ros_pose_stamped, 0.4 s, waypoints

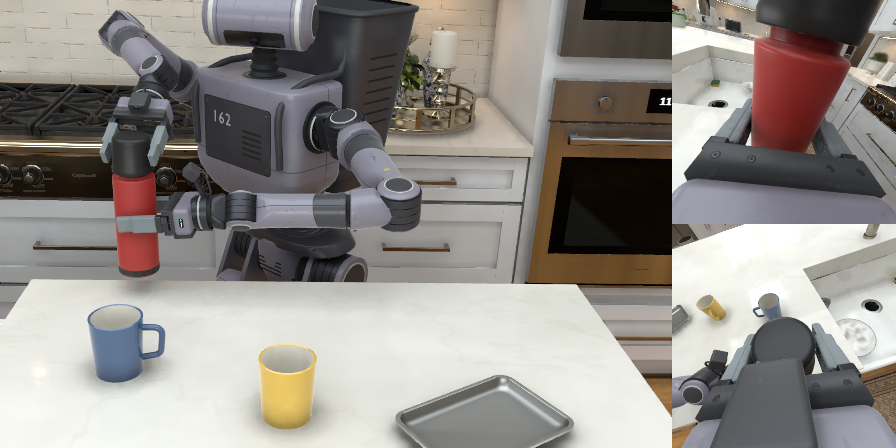R 539 161 273, 71 50 -50, 57 -82 0, 77. L 532 144 151, 61 -79 -11, -79 -61 3, 76. Camera 1319 1338 722, -70 -61 -38, -67 74 4
right_pose: {position: {x: 0.5386, y: 0.1614, z: 0.2735}, orientation: {x: -0.827, y: -0.260, z: -0.475, w: 0.152}}
right_gripper: {position: 0.0765}
left_pose: {position: {x: 0.5320, y: 0.1444, z: 0.1511}, orientation: {x: 0.671, y: -0.320, z: 0.596, w: 0.303}}
left_gripper: {position: 0.0763}

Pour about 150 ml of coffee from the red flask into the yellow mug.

right_pose: {position: {x: 0.5345, y: 0.1659, z: 0.2755}, orientation: {x: -0.790, y: -0.357, z: -0.453, w: 0.207}}
right_gripper: {position: 0.0667}
left_pose: {position: {x: 0.5290, y: 0.1418, z: 0.1531}, orientation: {x: 0.626, y: -0.398, z: 0.561, w: 0.368}}
left_gripper: {position: 0.0669}
